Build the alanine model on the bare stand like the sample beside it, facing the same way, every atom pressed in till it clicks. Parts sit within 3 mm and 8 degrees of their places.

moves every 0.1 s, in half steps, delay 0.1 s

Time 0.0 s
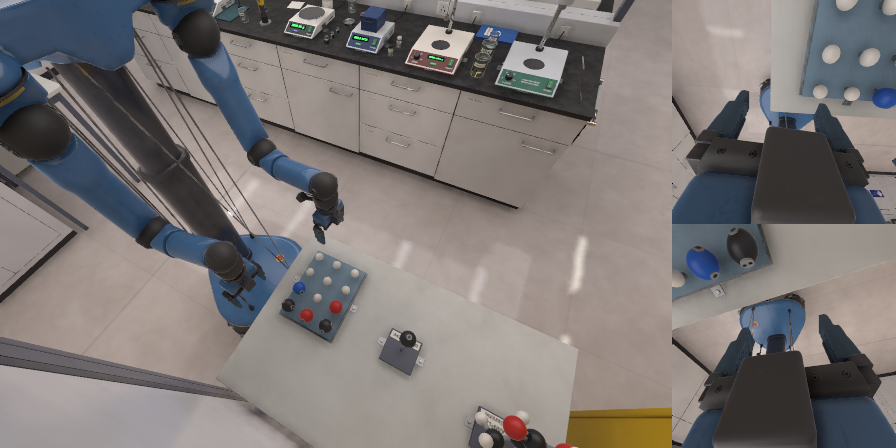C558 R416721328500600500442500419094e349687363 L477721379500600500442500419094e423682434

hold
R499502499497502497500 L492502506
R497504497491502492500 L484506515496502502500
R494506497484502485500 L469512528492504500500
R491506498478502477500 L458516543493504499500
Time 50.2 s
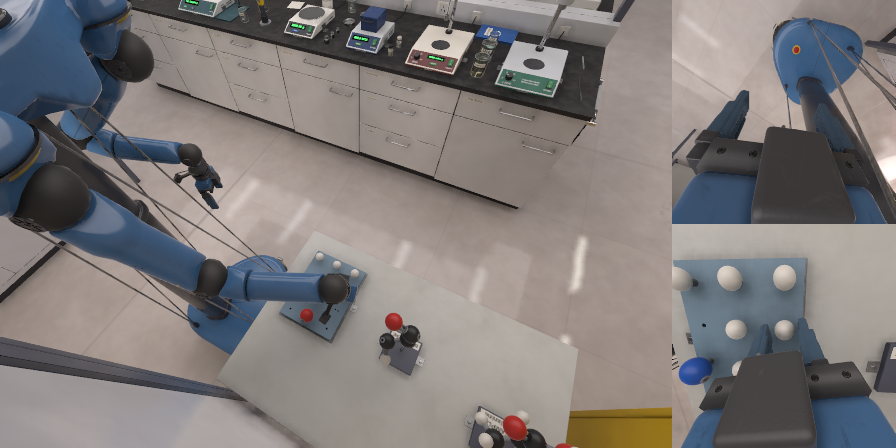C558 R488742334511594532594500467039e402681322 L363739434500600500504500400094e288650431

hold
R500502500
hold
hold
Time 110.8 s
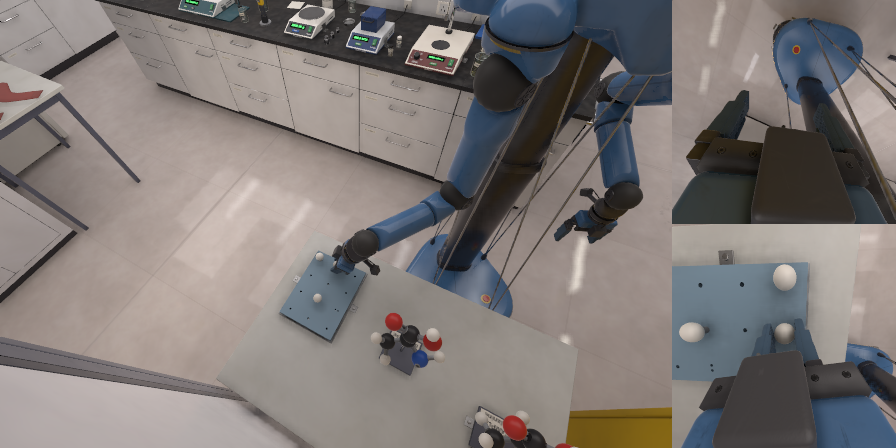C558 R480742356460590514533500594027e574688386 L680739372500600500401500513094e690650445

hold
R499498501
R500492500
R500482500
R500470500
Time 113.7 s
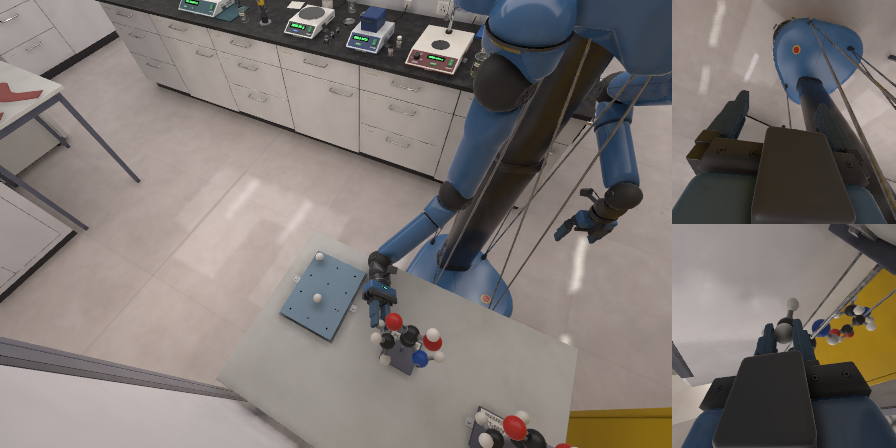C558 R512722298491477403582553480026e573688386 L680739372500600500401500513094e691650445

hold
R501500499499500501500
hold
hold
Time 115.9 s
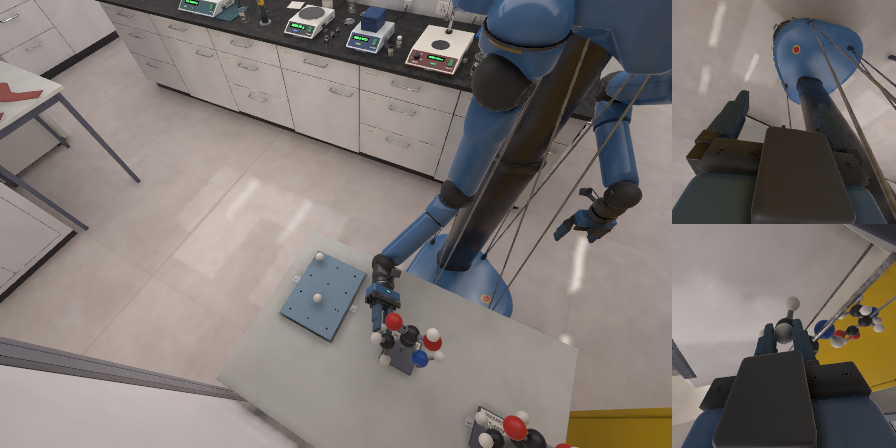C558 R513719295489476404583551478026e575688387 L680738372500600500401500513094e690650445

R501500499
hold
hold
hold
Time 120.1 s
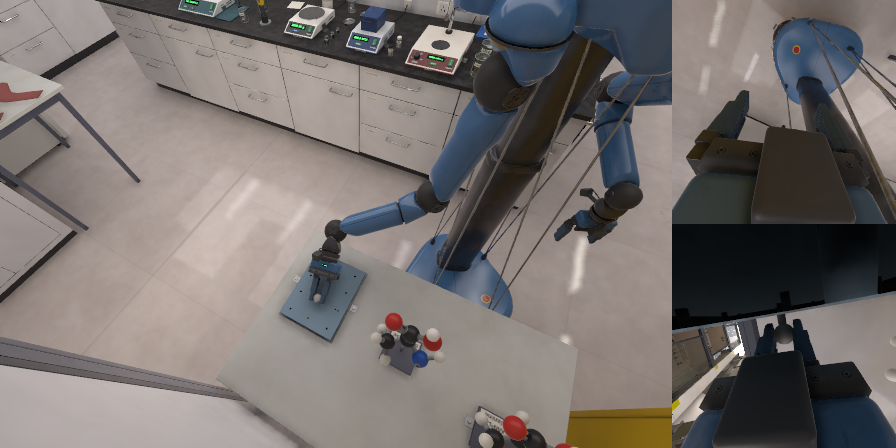C558 R464741325470543415594500467026e556686384 L680739372500600500401500513094e691650445

R500480500
R500470500
R504464496499498499500
R517468472495490490500
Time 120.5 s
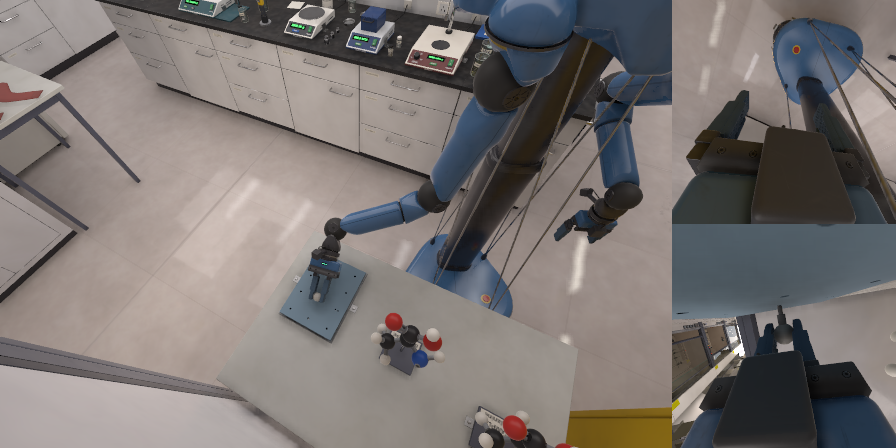C558 R464736325470543415594500467026e558687384 L680739372500600500401500513094e690650445

R532476445496480480500
R544474423500470470500
R553470413504464463500
R559462407510458457500
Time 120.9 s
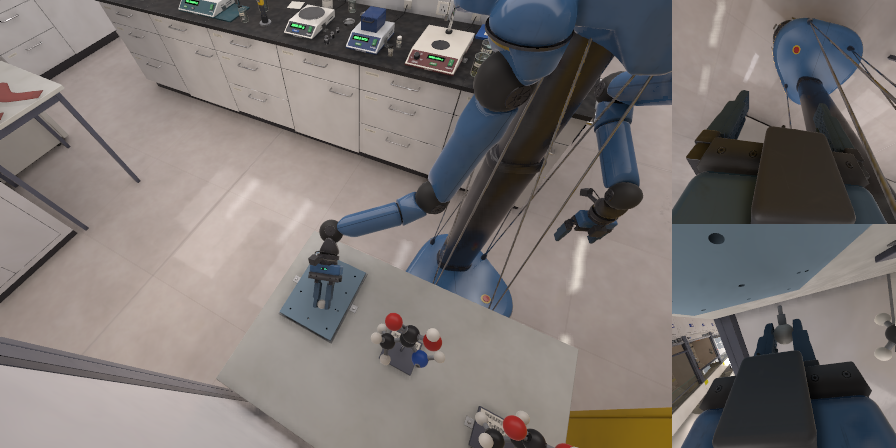C558 R474729310497546411597479487026e551685380 L680739372500600500401500513094e691650445

R563456403518454454500
R560450403529456454500
R557448406537458458500
R560448409542462463500
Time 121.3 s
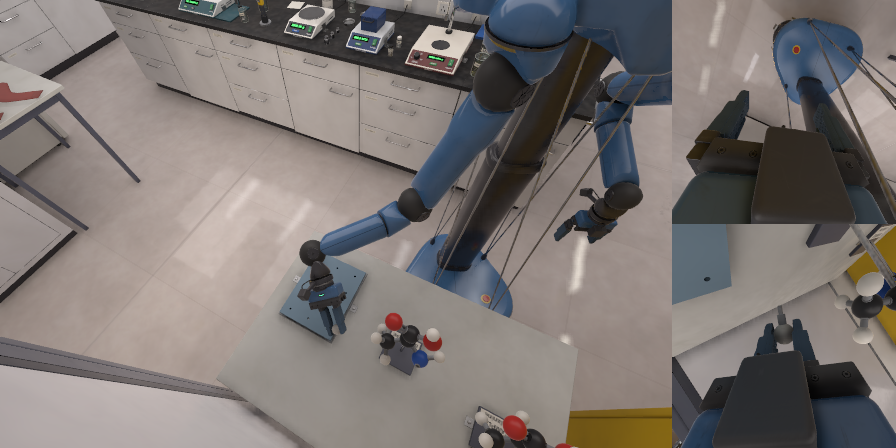C558 R485720291537554424587451508026e533676366 L680738372500600500401500513094e690650445

R567452412543466469500
R578460419541470473500
R591468426539474476500
R602476437533478479500
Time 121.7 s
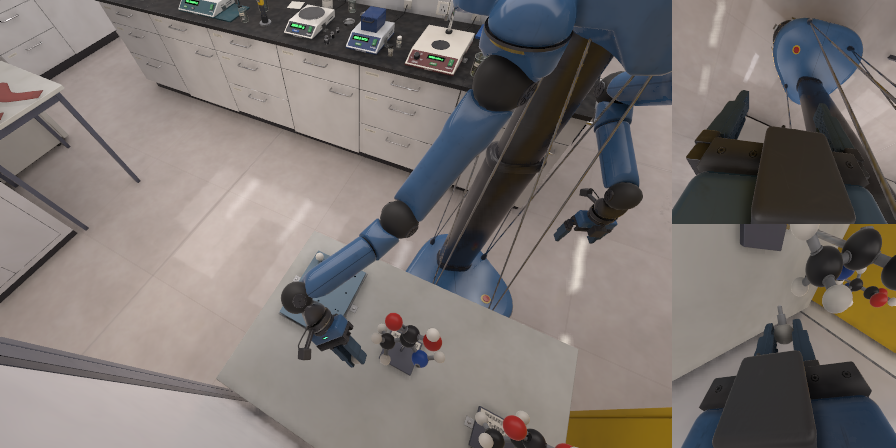C558 R504710270568561459569428507026e524662345 L680739372500600500401500513094e690650445

R608486448529480480500
R599494464525482485500
R581498477518486489500
R554502495510492493500
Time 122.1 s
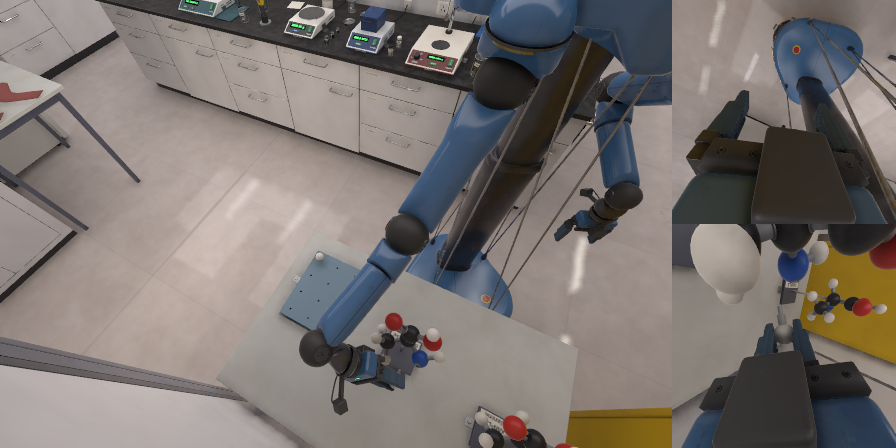C558 R523709262579558479560420502026e528655332 L680739372500600500401500513094e691650445

R529504510504498496500
R512504514501500499500
R505502510
hold
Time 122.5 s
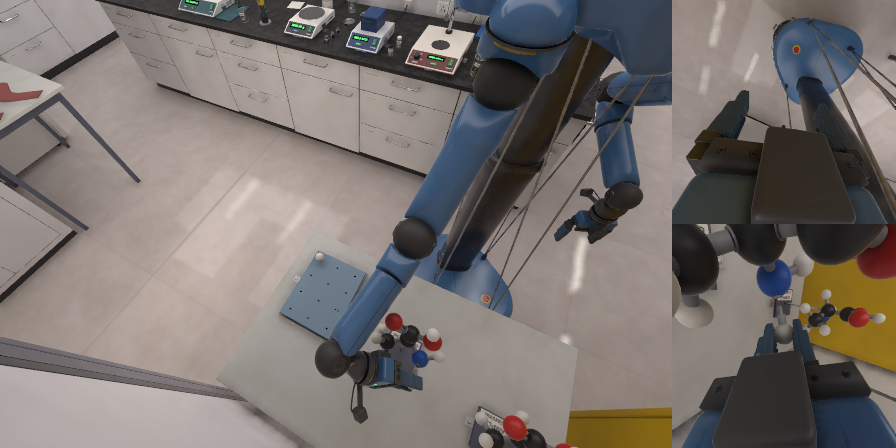C558 R529710263580557483558418500026e531658334 L680738372500600500401500513094e691650445

hold
hold
R500500500
hold
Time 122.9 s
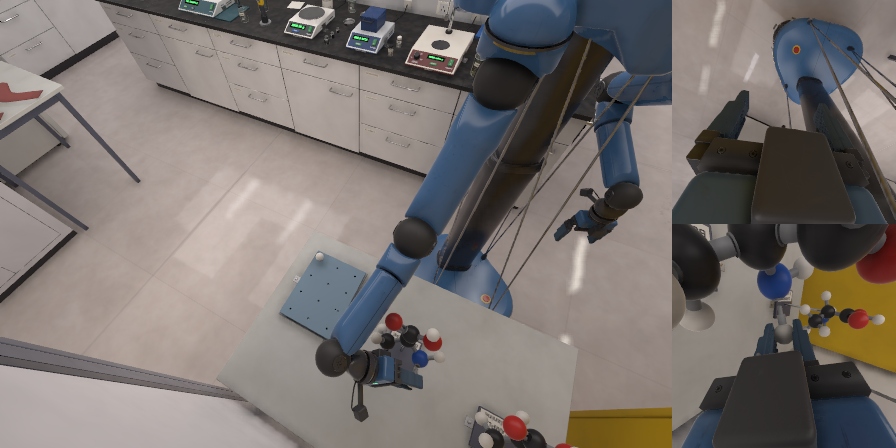C558 R529710263580557483558418500026e531659334 L680739372500600500401500513094e690650445

hold
hold
R502502504
R503504508499500501500
R506504511
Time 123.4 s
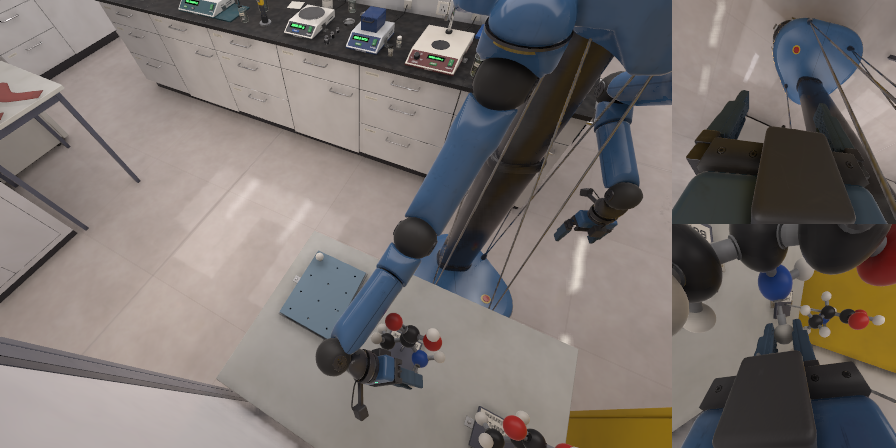C558 R529710264580557483558419501026e532660335 L680739372500600500401500513094e690650445

R506502511
R506502511
R505504510
hold
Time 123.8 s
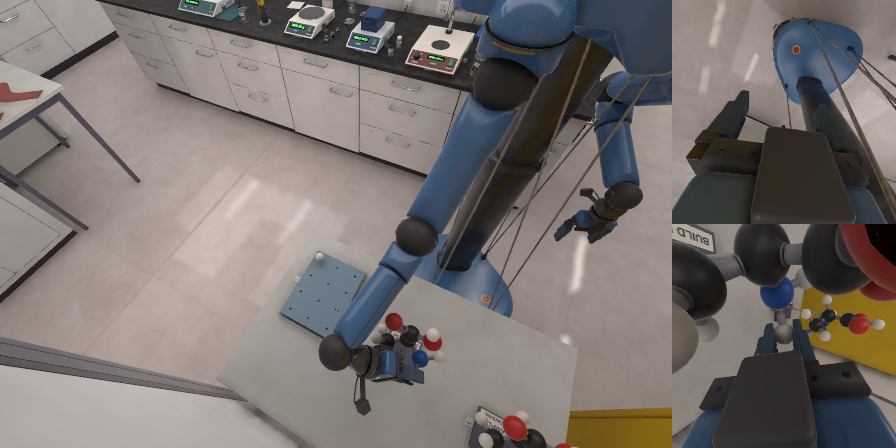C558 R531711266580557482558419501026e533663337 L680739372500600500401500513094e691650445

hold
R500500500
hold
R501500501
R505502507
R508504512
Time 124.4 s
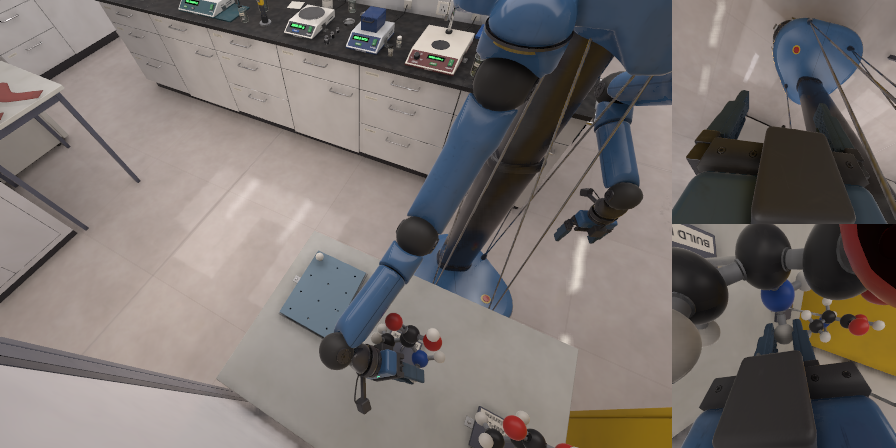C558 R531711267580557482558419501026e534664338 L680739372500600500401500513094e690650445

R511508518500498500500
R514510524
R515512525
R517512526
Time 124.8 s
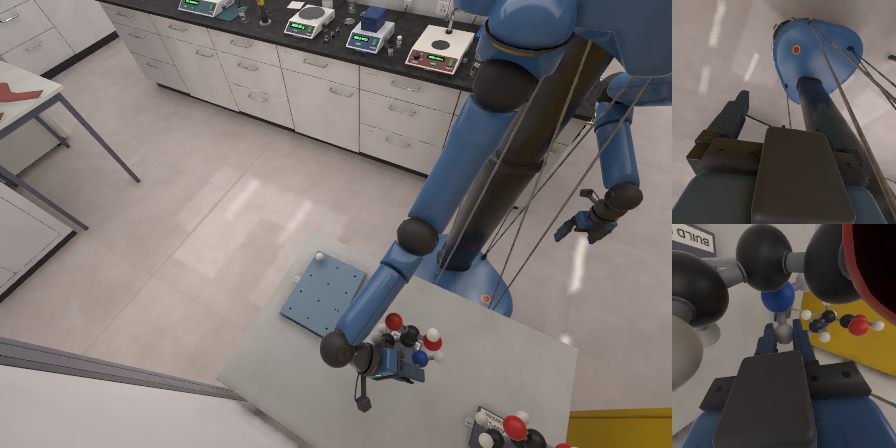C558 R531711267580557481559419502026e535666340 L680739371500600500401500513094e690650445

R517512526
hold
hold
R511508518
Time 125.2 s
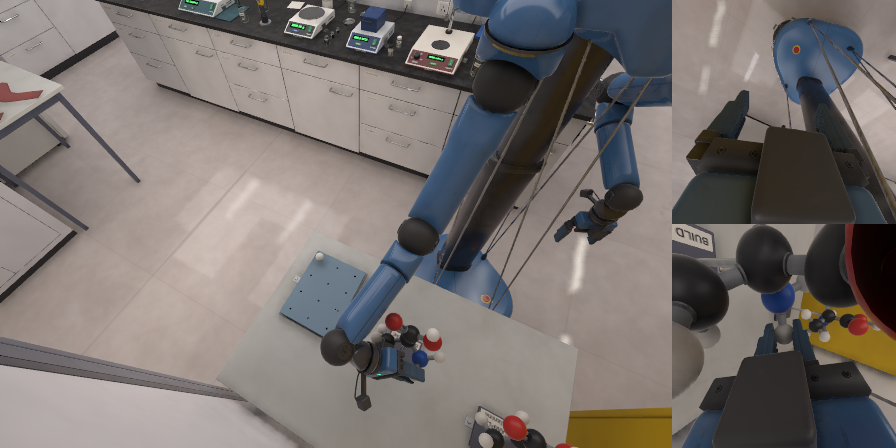C558 R531711267580557480559419502026e535666340 L680739371500600500401500513094e690650445

R506504511
R503502506
R500502503503496500514
hold
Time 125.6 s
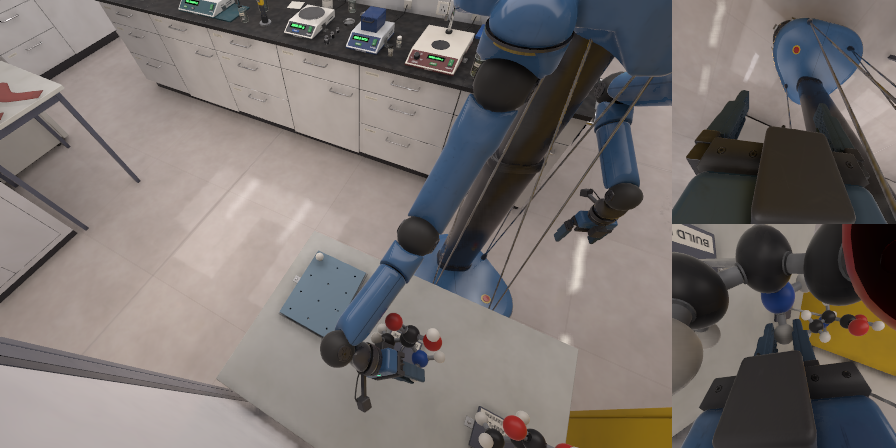C558 R531711267580557482558419501026e534664338 L680739372500600500401500513094e691650445

R500500503
hold
hold
R496496502500500500500
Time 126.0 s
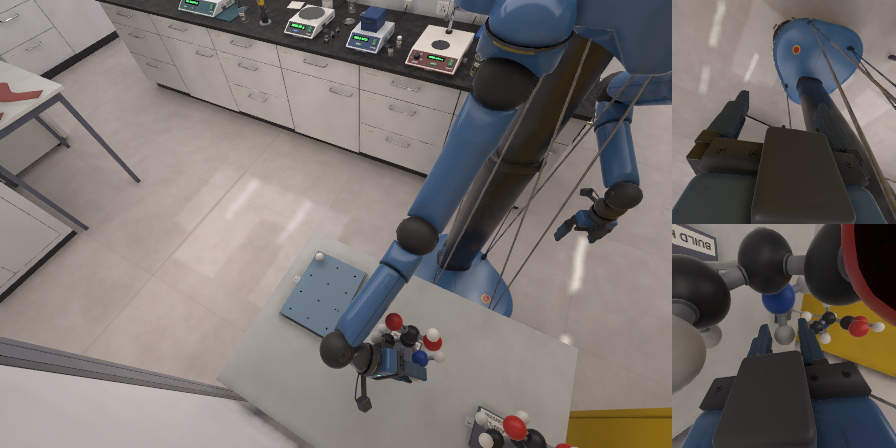C558 R531711267580557483558419501040e534663338 L680738372500600500401500513094e691650445

R489492503
R480486504
R472484504500500503500
R452488505503504511500
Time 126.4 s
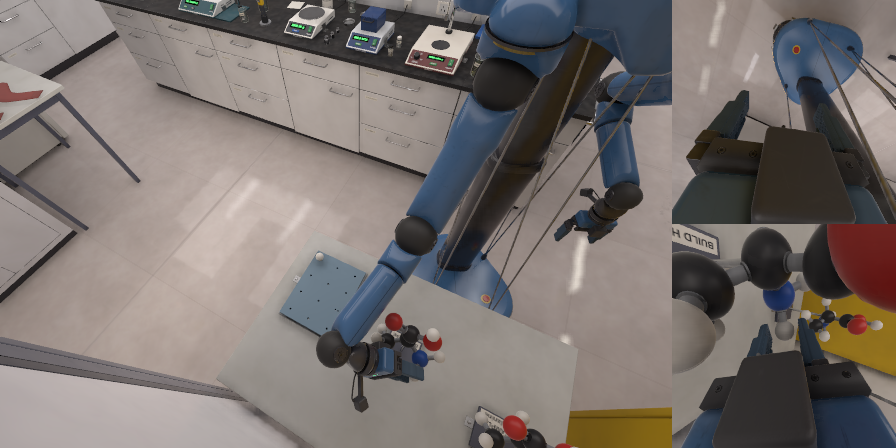C558 R528709268580558483559419501040e532662338 L680738372500600500401500513094e691650445

R431496504507506525500
R410508512510506539500
R396520527512502549500
R390530548513494556500
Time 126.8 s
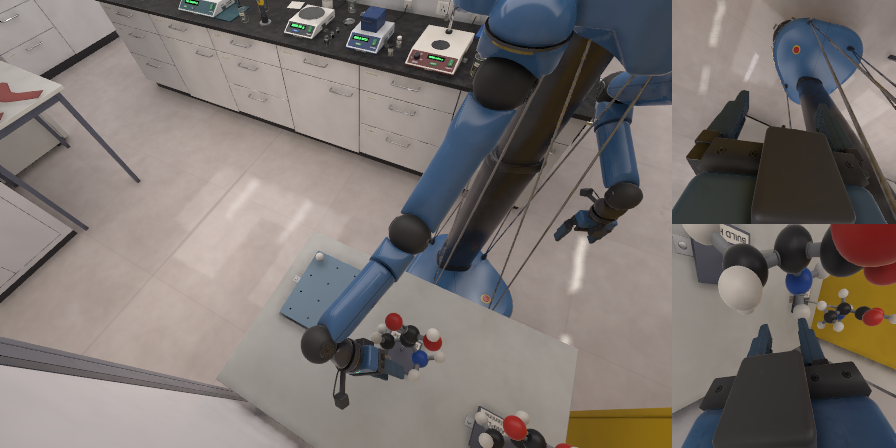C558 R511710270565575484575434494040e527659338 L680738372500600500401500513094e690650445

R391538568518488557500
R403544584522480553500
R416546599524476547500
R432546612528472540500
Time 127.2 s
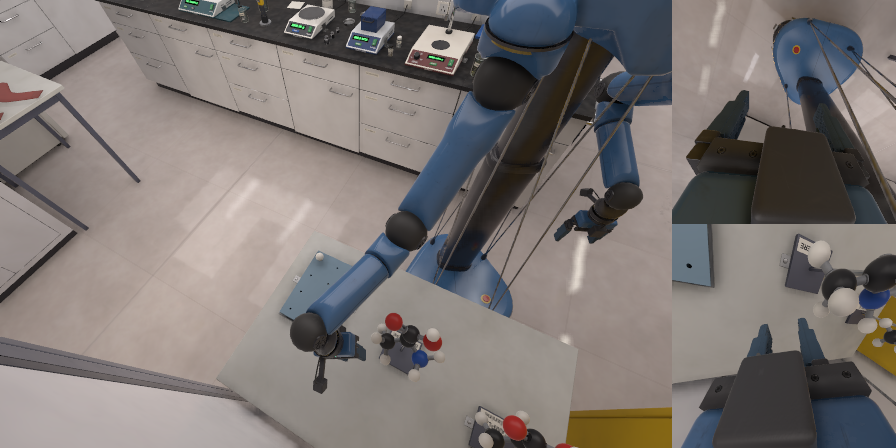C558 R489718286531595501595469498040e528663342 L680738372500600500401500513094e690650445

R445544618532472533500
R457540623536474525500
R464538627540476521500
R471532628540480518500
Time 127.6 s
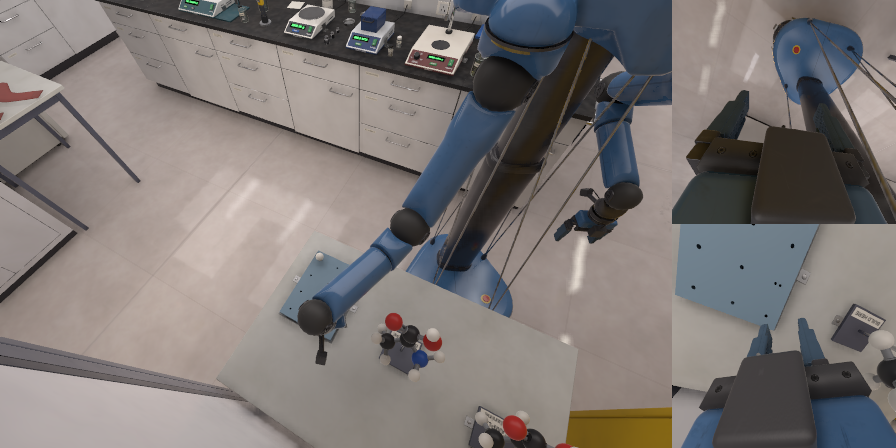C558 R477727312506596528599490512040e533670350 L680738372500600500401500513094e691650445

R474526628540484515500
R477520631540490513500
R478516630540494513500
R479510614534498513500
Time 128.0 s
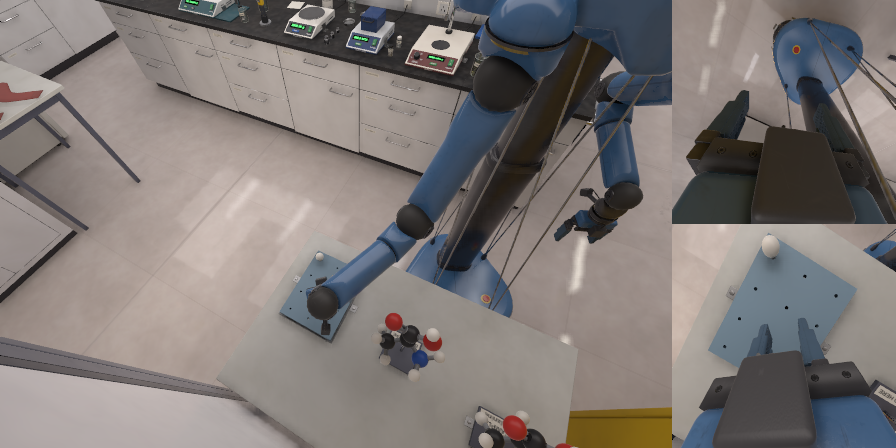C558 R471732340493583555598496519040e538676358 L680739372500600500401500513094e691650445

R481506591527500512500
R487508564519502509500
R492512541510502507500
R495510523
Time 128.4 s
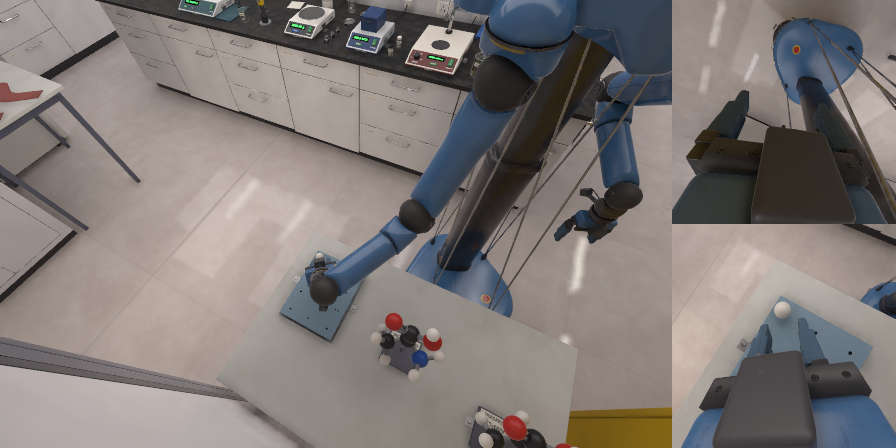C558 R468734357487572569598500518040e540678363 L680738372500600500401500513094e690650445

R499506510
R500502503
hold
R500500500
